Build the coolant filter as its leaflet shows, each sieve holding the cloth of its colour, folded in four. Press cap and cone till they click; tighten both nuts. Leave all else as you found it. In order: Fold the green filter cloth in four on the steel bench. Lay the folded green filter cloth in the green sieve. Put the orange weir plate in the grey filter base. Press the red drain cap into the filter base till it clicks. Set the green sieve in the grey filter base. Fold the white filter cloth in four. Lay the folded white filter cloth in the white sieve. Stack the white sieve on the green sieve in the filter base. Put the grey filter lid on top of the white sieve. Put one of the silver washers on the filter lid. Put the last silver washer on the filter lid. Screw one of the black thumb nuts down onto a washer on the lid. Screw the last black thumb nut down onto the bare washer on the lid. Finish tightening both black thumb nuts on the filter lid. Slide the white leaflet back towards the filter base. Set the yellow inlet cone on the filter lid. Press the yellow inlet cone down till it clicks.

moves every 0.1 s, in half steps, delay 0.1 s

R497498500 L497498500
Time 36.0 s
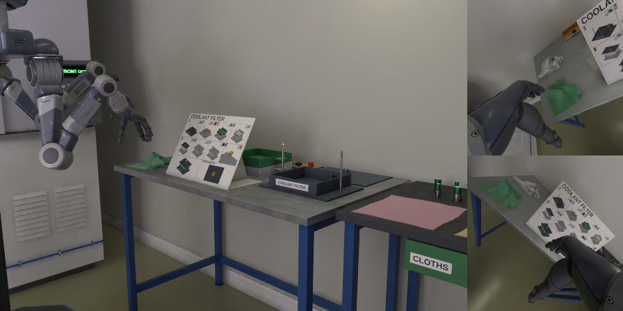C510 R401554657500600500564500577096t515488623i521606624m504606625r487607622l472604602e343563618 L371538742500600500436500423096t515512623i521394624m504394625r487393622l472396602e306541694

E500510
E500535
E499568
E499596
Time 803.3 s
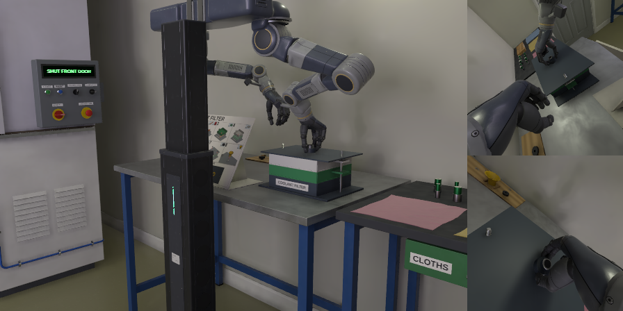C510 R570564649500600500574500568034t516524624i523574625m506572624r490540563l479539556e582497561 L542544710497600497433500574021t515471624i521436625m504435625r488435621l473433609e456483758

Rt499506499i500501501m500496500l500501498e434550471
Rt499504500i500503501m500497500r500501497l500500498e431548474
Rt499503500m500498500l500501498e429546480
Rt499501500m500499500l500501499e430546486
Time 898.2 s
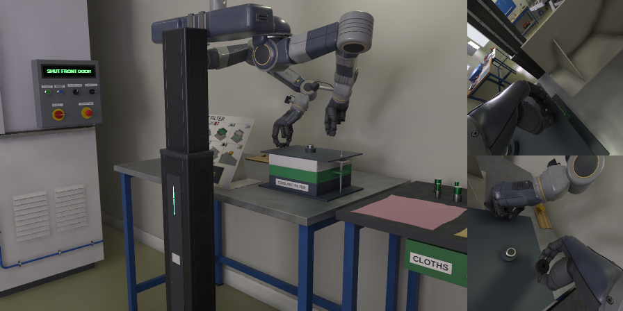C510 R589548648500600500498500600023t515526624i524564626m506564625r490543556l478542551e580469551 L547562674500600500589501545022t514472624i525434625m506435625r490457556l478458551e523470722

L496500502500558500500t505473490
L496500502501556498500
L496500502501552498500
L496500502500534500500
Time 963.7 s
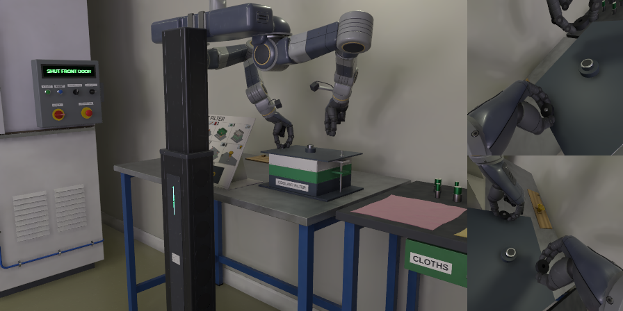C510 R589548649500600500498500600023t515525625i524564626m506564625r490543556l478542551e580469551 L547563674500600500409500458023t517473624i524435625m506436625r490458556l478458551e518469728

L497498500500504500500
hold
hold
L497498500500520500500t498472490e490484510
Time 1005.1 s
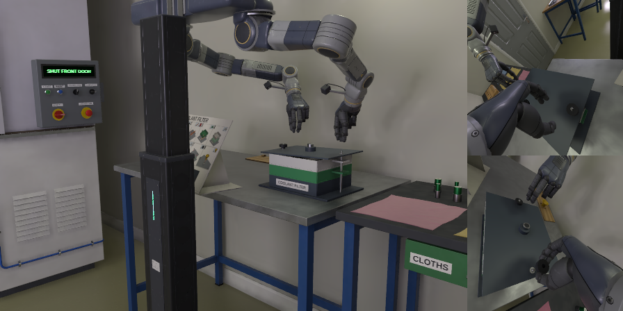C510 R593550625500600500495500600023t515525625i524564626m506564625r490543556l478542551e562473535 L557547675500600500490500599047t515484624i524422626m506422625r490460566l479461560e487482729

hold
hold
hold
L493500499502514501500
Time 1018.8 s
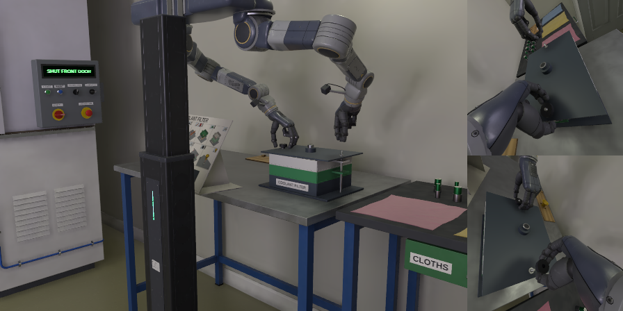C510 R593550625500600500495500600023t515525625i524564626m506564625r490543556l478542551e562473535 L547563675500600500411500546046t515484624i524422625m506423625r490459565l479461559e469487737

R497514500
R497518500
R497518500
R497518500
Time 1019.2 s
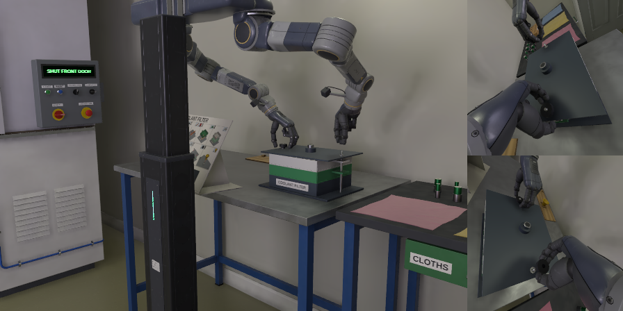C510 R593553625500600500495500600023t515525625i524564626m506564625r490543556l478542551e562476535 L547563675500600500411500546046t515484624i524422625m506423625r490460566l478461559e469487737

R497516500
R496510502
hold
hold
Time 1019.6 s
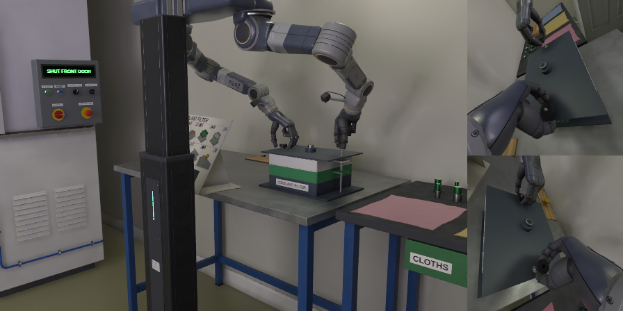C510 R593556625500600500495500600023t515525625i524564626m506564625r490543556l478542551e563478536 L547563675500600500411500546046t515484624i524422625m506423625r490460566l478461559e469487737

hold
R498500499
R500504500
R500506500
R497504500
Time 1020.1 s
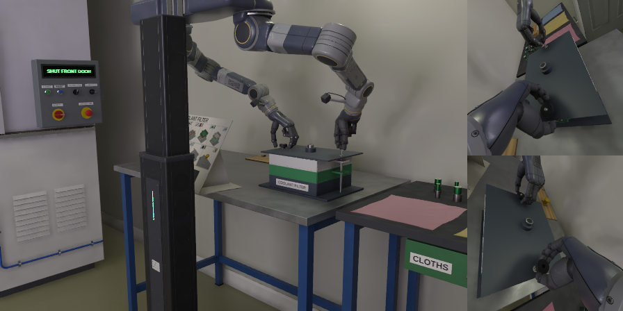C510 R593557625500600500495500600023t515525625i524564626m506564625r490543556l478542551e563478536 L547563675500600500411500546046t515484624i524422625m506423625r490460566l478461559e469487737

hold
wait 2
R497500500
R497502500
R496502499
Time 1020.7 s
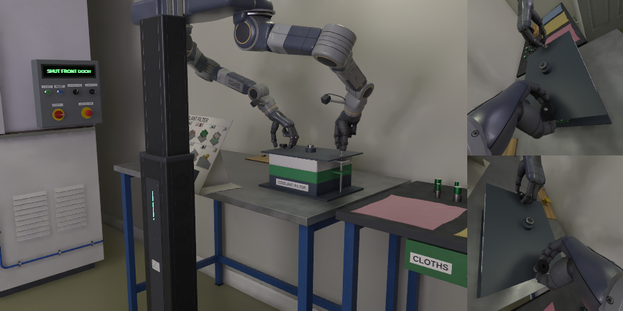C510 R593558625500600500495500600023t515525625i524564626m506564625r490543556l478542551e563479536 L547563675500600500411500546046t515484624i524422625m506423625r490460566l478461559e469487737

R496502499
R497502500
R497502500
R497502500
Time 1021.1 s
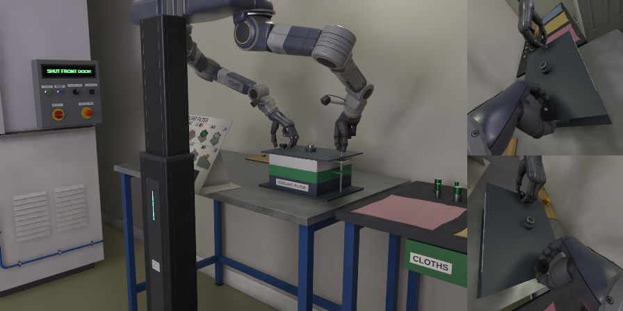C510 R593559625500600500495500600023t515525625i524564626m506564625r490543556l478542551e562479536 L547563675500600500411500546046t515484624i524422625m506423625r490460566l478461559e469487737

hold
R497500500
hold
hold
hold
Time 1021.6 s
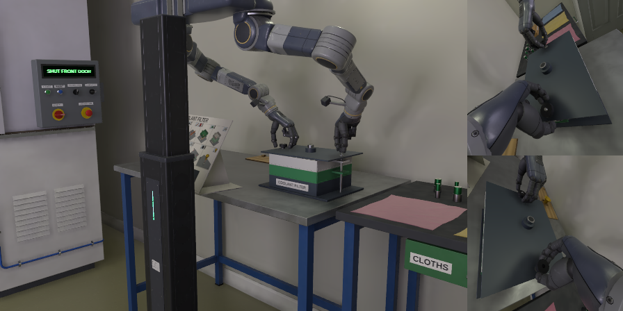C510 R593559625500600500495500600023t515525625i524564626m506564625r490543556l478542551e563480536 L547563675500600500411500546046t515484624i524422625m506423625r490460566l478461559e469487737

R497500500
R497502500
R497502500t501515496
R497502500
R496504499
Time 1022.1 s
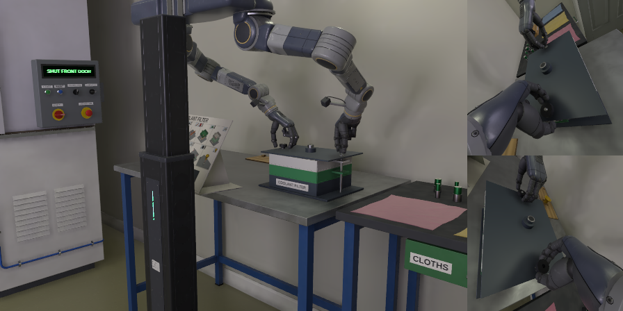C510 R593560625500600500495500600023t515525625i524564626m506564625r490543556l478542551e563480537 L547563675500600500411500546046t515484624i524422625m506423625r490460566l478461559e469487737

hold
R497502500
R497502500
hold
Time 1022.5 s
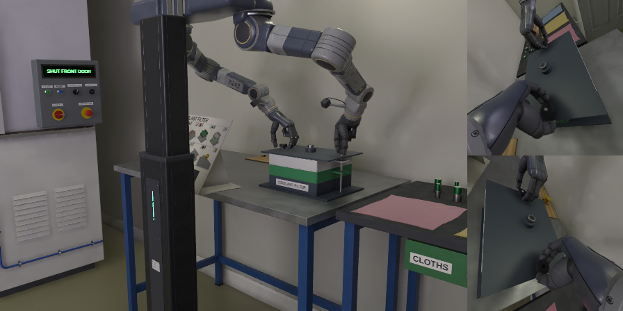C510 R593561625500600500495500600023t514525624i524564626m506564625r490543556l478542551e562481537 L547563675500600500411500546046t515484624i524422625m506423625r490460566l478461559e469487737

hold
hold
R497502500
hold
Rt503516497
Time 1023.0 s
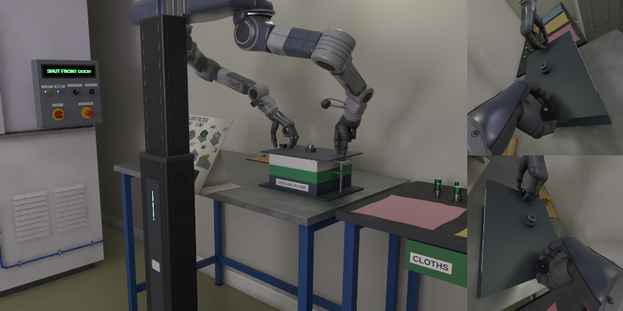C510 R593562625500600500495500600023t514525625i524563626m506564625r490543556l478542551e562481537 L547563675500600500411500546046t515484624i524422625m506423625r490460566l478461559e469487737

R497500500
hold
hold
R497502500t503519495i498487496m500495499
Rt503521494i498486495m500494498
Rt504522493
R497504500
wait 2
R497502500498514499500e506482499
R497502500498530499500
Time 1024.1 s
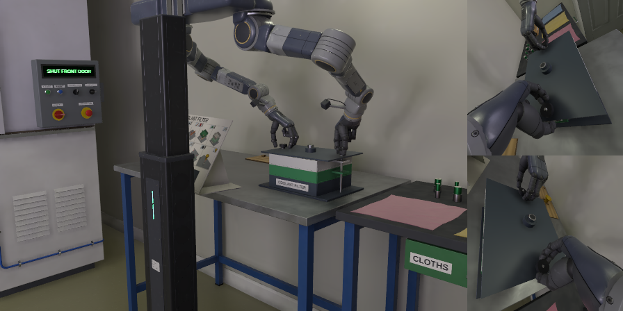C510 R593562625500600500495500600023t515525624i524563625m506563625r490543556l478542551e562482537 L547563675500600500411500546046t515484624i524422625m506423625r490460566l478461559e469487737

R497502500500536500500
R498502499500536500500
R498502499500536500500
R496502499500536500500
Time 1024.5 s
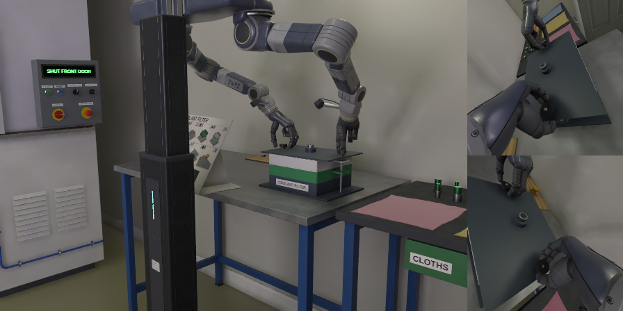C510 R593562625500600500523500597023t515526624i524563625m506563625r490543556l478542551e564473537 L547563675500600500411500546046t515484624i524422625m506423625r490460566l478461559e469487737

R494502501500534500500e503494502
R494504501500534500500
R496502499500536500500
R496502499500538500500
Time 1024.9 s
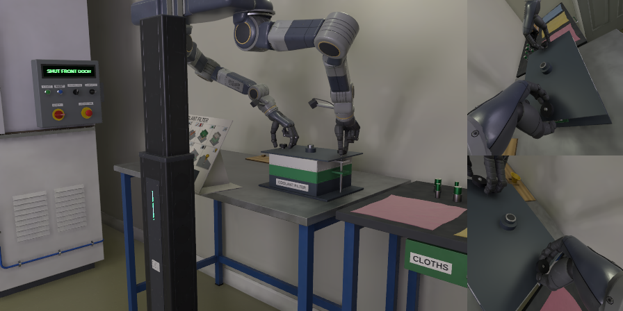C510 R593562625500600500544500590023t514525624i524563625m506563625r490543556l478542551e563474535 L547563675500600500411500546046t515484624i524422625m506423625r490460566l478461559e469487737

R497502500500538500500
R497502500500536500500
R497502500498536499500
R497502500498538499500t506522494m499494498
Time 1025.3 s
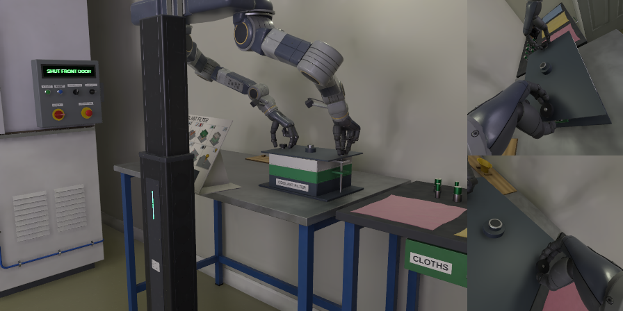C510 R593562625500600500567500574023t514526624i524563625m506563625r490543556l478542551e552491533 L547563675500600500411500546046t515484624i524422625m506423625r490460566l478461559e469487737

R497502500500538500500
R496502499500536500500e478548521
R496502499500536500500e493534522
R497502500500534500500e505522519
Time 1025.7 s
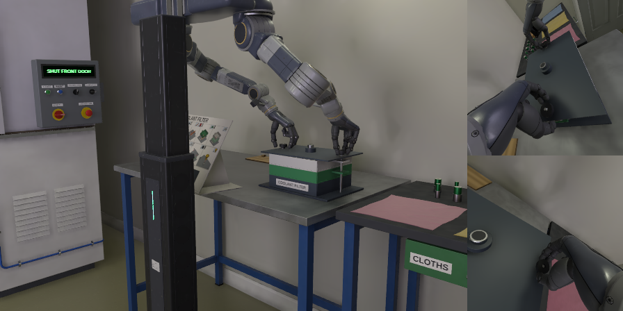C510 R593562625500600500585500553023t515526624i524563625m505563625r490543556l478542551e545504536 L547563675500600500411500546046t515484624i524422625m506423625r490460566l478461559e469487737

R497500500500522500500
hold
hold
R497502500500516500500
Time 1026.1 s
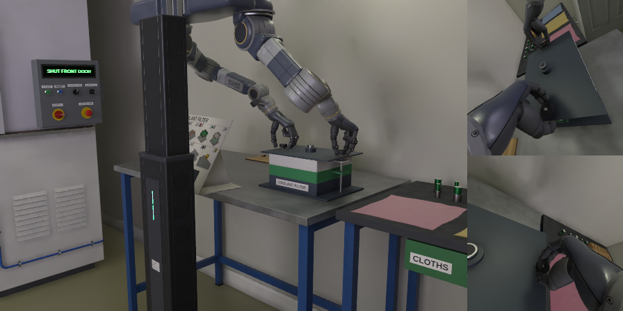C510 R593562625500600500592500539023t515526624i524563625m505563625r490543556l478542551e546507538 L547563675500600500411500546046t515484624i524422625m506423625r490460566l478461559e469487737

R497502500500530500500
R496502502500534500500
R496502502498536499500
R496502499500536500500e497534536
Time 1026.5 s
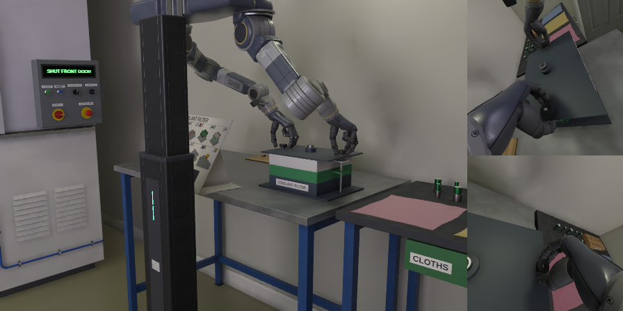C510 R593562625500600500597500522023t515526624i524563625m505563625r490543556l478542551e544513543 L547563675500600500411500546046t515484624i524422625m506423625r490460566l478461559e469487737

R497502500500536500500
R497502500500536500500
R496502502500536500500
R496502502500536500500
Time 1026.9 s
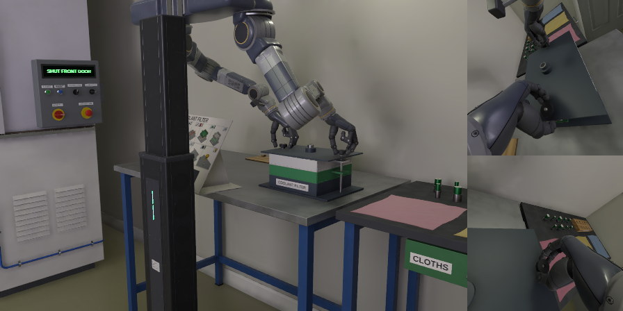C510 R593562625500600500600500495023t515526624i524563625m505563625r490543556l478542551e543520551 L547563675500600500411500546046t515484624i524422625m506423625r490460566l478461559e469487737

R497502500500536500500
R497502500499536502500
R496502502499538502500
R496502502498538499500
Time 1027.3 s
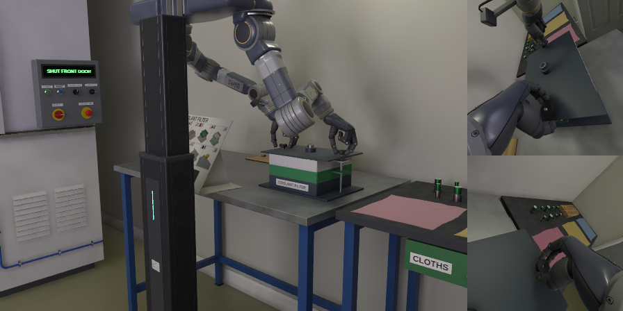C510 R593562625500600500595500469023t515526624i524564625m505563625r490543556l478542551e542527560 L547563675500600500411500546046t515484624i524422625m506423625r490460566l478461559e469487737

R497502500498536499500e506514541
R497502500500536500500
R496502502500536500500
R494502501500536500500
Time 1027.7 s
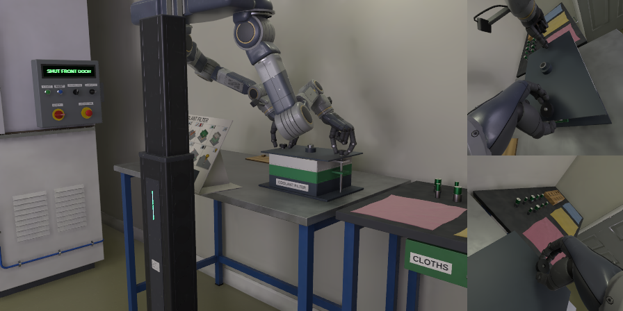C510 R593562625500600500583500444023t515526624i524564625m505563625r490543556l478542551e542530569 L547563675500600500411500546046t515484624i524422625m506423625r490460566l478461559e469487737

R494502501500532500500t504521494i498484495
R496502502500520500500
R497502500500508500500
hold
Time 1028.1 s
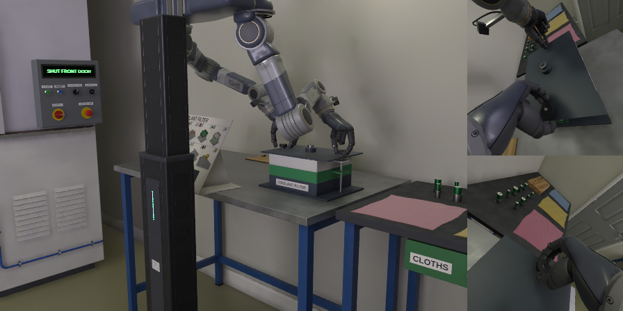C510 R593562625500600500569500427022t515526624i525564626m505564626r490543556l478542551e544532576 L547563675500600500411500546046t515484624i524422625m506423625r490460566l478461559e469487737

hold
Rt503516496i497488496m500495498
Rt501505499i499496499m500498500
Rt500499500i500501500m500501500
Rt500498500i501502500m500502500
Rt500497500i500503500m500503500
Rt500496500i500504500m500504500
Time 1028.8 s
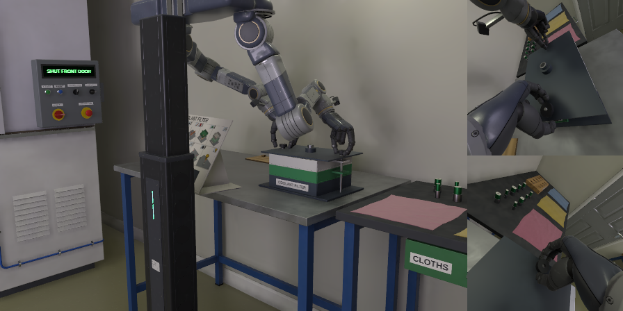C510 R593562625500600500568500427027t514524624i525566626m505566626r490543556l478542551e544532576 L547563675500600500411500546046t515484624i524422625m506423625r490460566l478461559e469487737

Rt501491500i499512500m500513500r500498504l500499501
Rt501494500i499510500m501510500r500499504l501498505
Ri499506500r500498507l500499504
Rl500499503
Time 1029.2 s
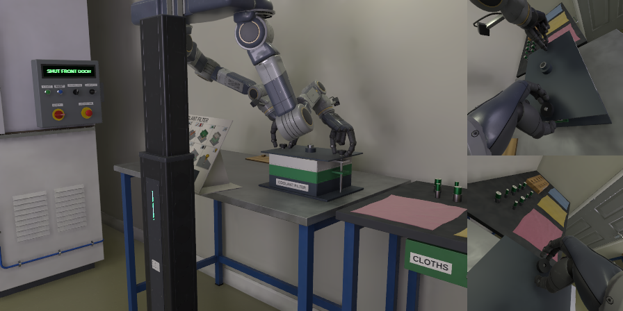C510 R593562625500600500568500427045t515517624i524577626m506577626r490541559l478540554e544532576 L547563675500600500411500546046t515484624i524422625m506423625r490460566l478461559e469487737

Rr500500503l500500502
Rr500500502
Rr500500502l501500502
Rr500500502
Rr500500502l500500502
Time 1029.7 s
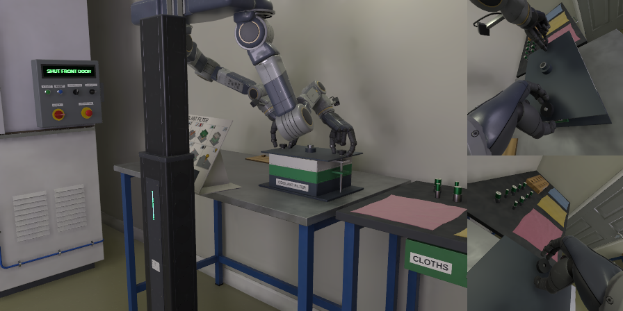C510 R593562625500600500568500427045t515517624i524577626m506577626r490541565l479540558e544532576 L547563675500600500411500546046t515484624i524422625m506423625r490460566l478461559e469487737

Rl500500502
hold
R497498500500498500500
R497496500500484500500e501496486
R497496500500472500500
R497496500500480500500
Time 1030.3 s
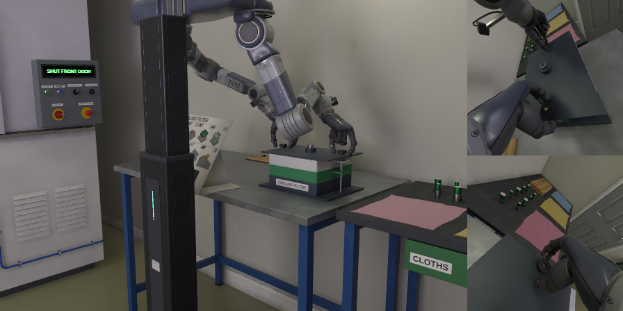C510 R593562625500600500576500435045t515517624i524577626m506577626r490541566l478539559e543531573 L547563675500600500411500546046t515484624i524422625m506423625r490460566l478461559e469487737

hold
hold
hold
hold
R498498499501472498500
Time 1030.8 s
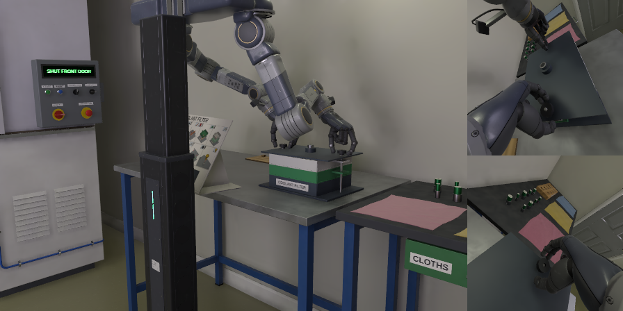C510 R593562625500600499578500437045t515517624i524577626m506577626r490541566l478539559e543531573 L547563675500600500411500546046t515484624i524422625m506423625r490460566l478461559e469487737

R500498497501446498500e489486443
R498498496500438500500
R497500498500436500500
R497500500502436501500
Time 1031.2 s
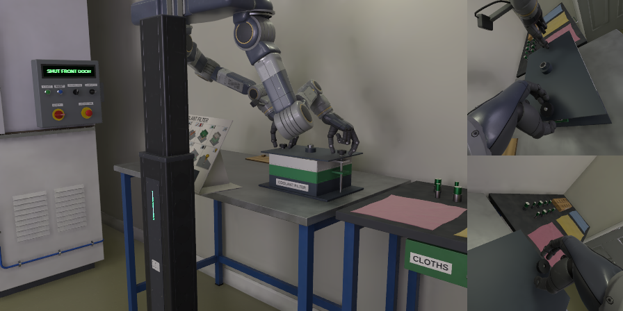C510 R593562625500600499594499465045t515517624i524577626m506577626r490541566l478539559e541528562 L547563675500600500411500546046t515484624i524422625m506423625r490460566l478461559e469487737

R497498500502436501500e511446425
R497498500500436500500
R497498500500436500500e519430434
R498498499502438501500e539404437
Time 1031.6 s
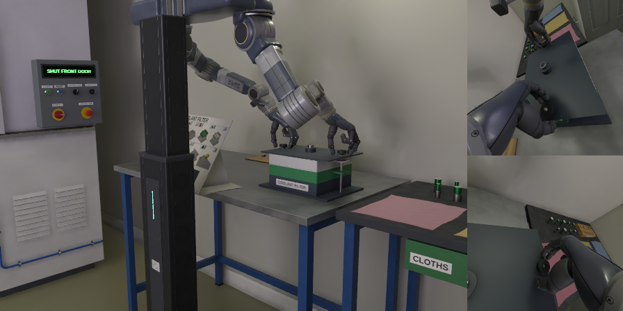C510 R593562625500600499599500514045t515517624i524577626m506577626r490541566l478539559e543517546 L547563675500600500411500546046t515484624i524422625m506423625r490460566l478461559e469487737

R498498499502438501500e548394446
R498498499502436501500
R499498502503436500500
R499498502501436498500e563380494
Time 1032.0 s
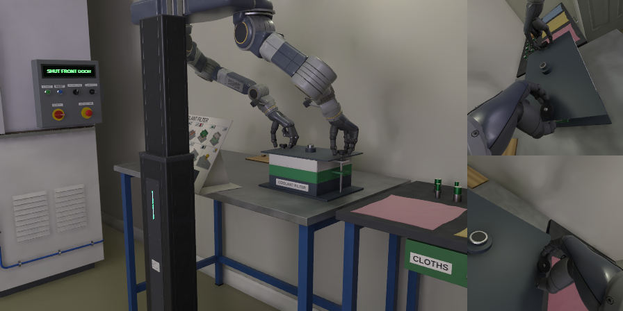C510 R593562625499600499581501558045t515517624i524577626m506577626r490541566l478539559e551496535 L547563675500600500411500546046t515484624i524422625m506423625r490460566l478461559e469487737

R498498503500438500500
R498498503502446501500
R499498502502454501500
R503496502501460498500e591346637
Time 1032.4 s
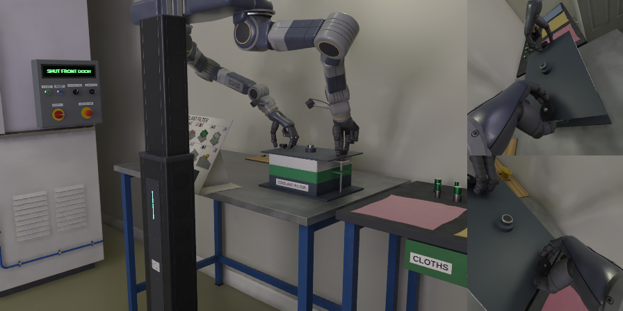C510 R592562625499600499547501588045t515517624i524577626m506577626r490541566l478539559e566469538 L547563675500600500411500546046t515484624i524422625m506423625r490460566l478461559e469487737

R506492505502472497500e557398608
R501492506503482500500e518466545
R494498498502486501500e504496511
R495498496500488500500e504500508
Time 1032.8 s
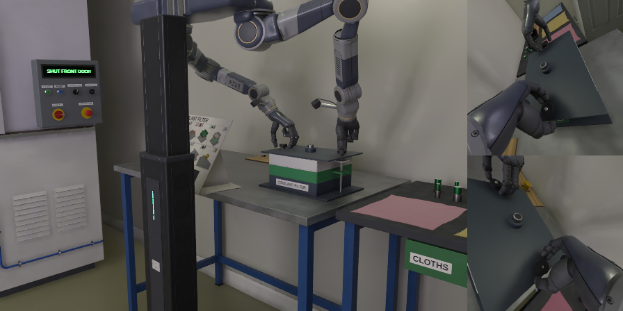C510 R593562626500600500526500597045t515517624i524577626m506577626r490541566l478539559e578447556 L547564675500600499411500546046t515484624i524423625m506423625r490460566l478461559e469487737

R496500499500488500500
R499500502500488500500e505500509
R499498502500488500500
R496498502500488500500e504500508
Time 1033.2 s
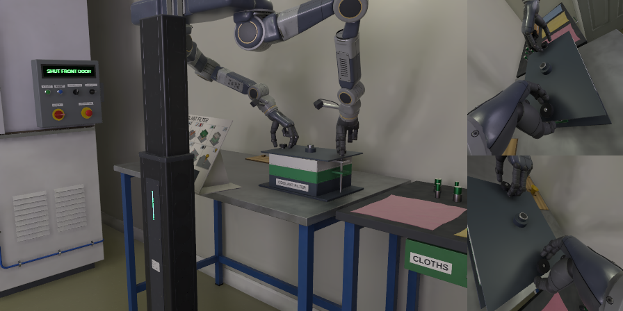C510 R593562625500600500516500599045t515517624i524577626m506577626r490541566l478539559e578447557 L547563674500600500411500546046t515484624i524423625m506423625r490460566l478461559e469487737

R497498500498488499500
R497498500500488500500e503502505
R497498500500490500500
hold
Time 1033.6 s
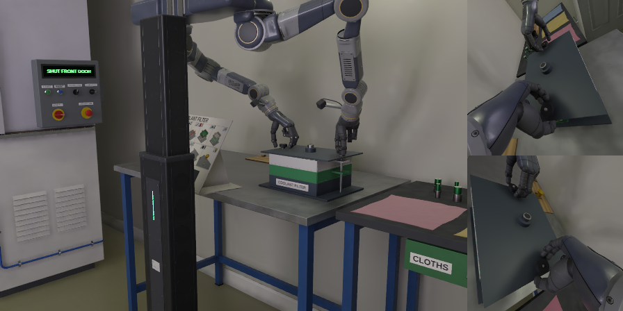C510 R593562625500600500507500600045t515517624i524577626m506577626r490541566l478539559e579447558 L547563675500600500411500546046t515484624i524422625m506423625r490460566l478461559e469487737

hold
hold
R497498500500474500500e507504513
R497498500500446500500
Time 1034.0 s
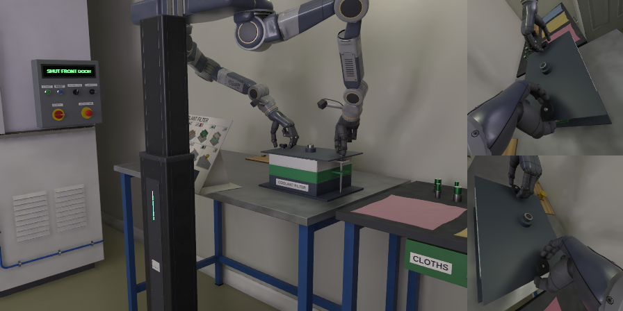C510 R593562625500600500505500600045t515517624i524577626m506577626r490541566l478539559e579447559 L547563675500600500411500546046t515484624i524423625m506423625r490460566l478461559e469487737

R497500500500436500500e514516521
R497500500500436500500e511532509
R496498499500438500500e511540506
R496498499500438500500e511542509
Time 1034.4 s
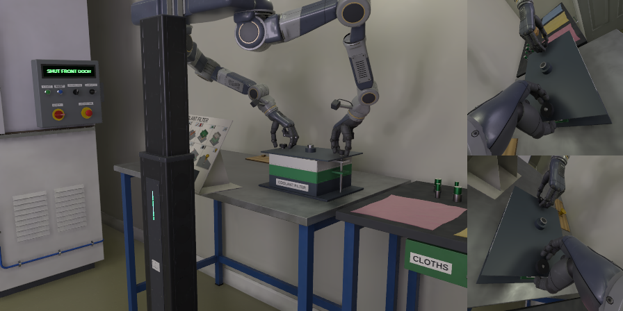C510 R593562625500600500461500592045t515517624i524577626m506577626r490541566l478539559e582450562 L547563675500600500411500546046t515484624i524423625m506423625r490460566l478461559e469487737

R496498499500436500500e511548511
R497498500498436499500e512552517
R497500500498436499500e513552523
R497500500499436502500
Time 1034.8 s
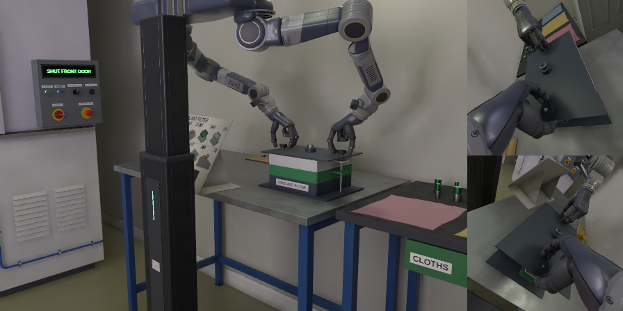C510 R593562625500600501423500563045t515517624i524577626m506577626r490541566l478539559e584460564 L547563675500600500411500546046t515484624i524423625m506423625r490460566l478461559e469487737

R497498500499438502500
R496498502498438499500
R497498500498436499500
R496498499500436500500e508520542
